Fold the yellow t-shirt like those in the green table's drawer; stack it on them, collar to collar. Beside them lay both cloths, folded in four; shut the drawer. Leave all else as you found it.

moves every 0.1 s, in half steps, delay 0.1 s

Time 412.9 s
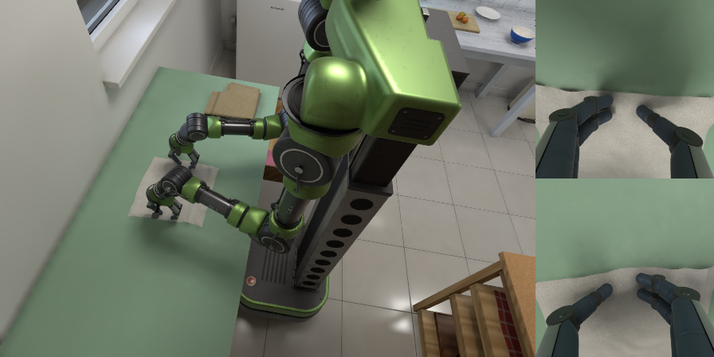C555 R442760442501600499599499484032t500475645i512524647m488524647e544703452 L434760385501600499401501513032t500524645i512476647m488476647e528703345

Rt500506499i500495499m500496499 L503506500t500495499i500505499m500505499
Rt500511497i500491498m500492498 Lt500490497i500509498m500509498
Rt500515495i500488497m500489497 Lt500485495i500512496m500512496
Rt500513496i500489497m500489497 Lt500487496i500510497m500511497
R503504500 Li500508498
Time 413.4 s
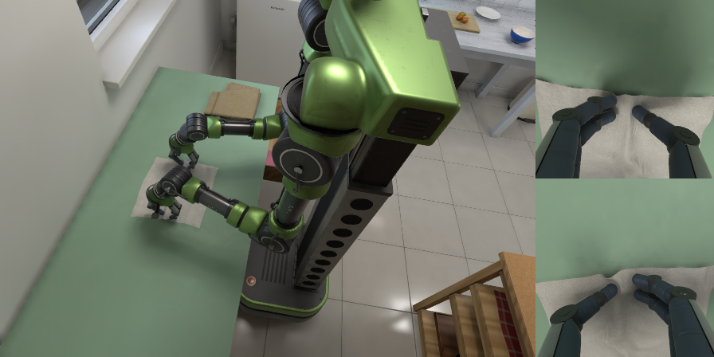C555 R442760442502600499599498484012t500486642i512515644m488516644e544703452 L434760385501600499401501513012t500514642i512484644m488485644e528703345

Rt500502500i500498500m500497500 Lt500498500i500503500m500503500
Rt500499502i500500501 Lt500501502i500501501m500501501
Rt500496503i500502502m500502502 Lt500503503i500499502m500499502
Rt500501501i500499501m500499501 Lt500499500i500502500m500502500
Ri500498501 Lt500498500i500502500m500502500
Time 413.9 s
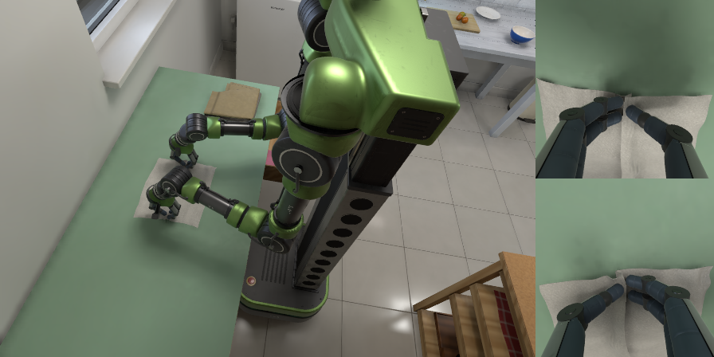C555 R442760442502600499599498484004t500490642i512510644m488511644e544703452 L434760385501600499401501513004t500511643i512490644m488490644e528703345

Rt500507498i500495499m500494499 Lt500493498i500505499m500505499
Ri500494499 Lt500495498
Rt500504498i500496499 Lt500496499
Rt500501500i500498500m500499500 Lt500499500i500501500m500501500
